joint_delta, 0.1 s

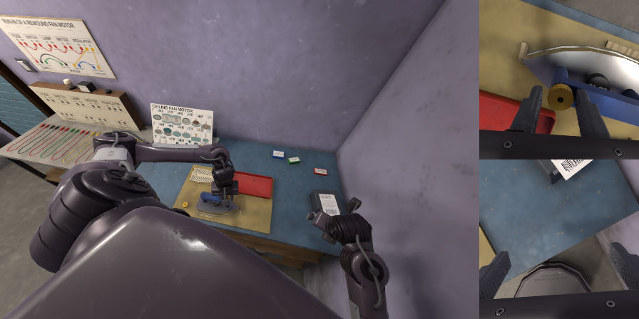R joints -5 12 -24 119 -14 -91 41, 433 -100 237, 34 0 -94, 0 -100 0, 110. L joints 30 64 -61 108 -69 -30 159, 347 290 140, 0 0 -100, -61 79 0, 36. Torso joints 933. Head 36 51. Camera 116 47 838, 51 37 -78, 59 -81 0

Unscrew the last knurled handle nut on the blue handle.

L498502499501503500498500 E500500
